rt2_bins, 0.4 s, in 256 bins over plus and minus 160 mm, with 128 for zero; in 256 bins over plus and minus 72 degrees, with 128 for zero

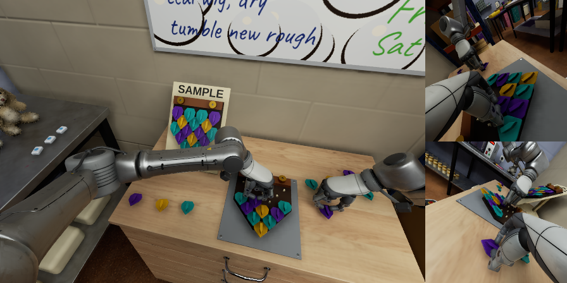R 503 -324 19, -5 6 -100, 16 99 5, 5, tips 17 36 122, 19 67 124, 7 47 80, -11 43 71. L 512 -99 30, -8 3 -100, 9 100 2, 0, tips 18 -41 121, 19 -60 122, 7 -49 68, -11 -47 60. Base. Camera 134 7 637, 72 7 -69, 9 -100 0

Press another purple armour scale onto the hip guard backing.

0 128 128 128 128 128 128 248 128 130 128 128 125 128 128 128 128 128 128 128 128 128 129 128 128 128 255 126 140 134 126 118 135 128 128 128 128 128 128 128 128 128
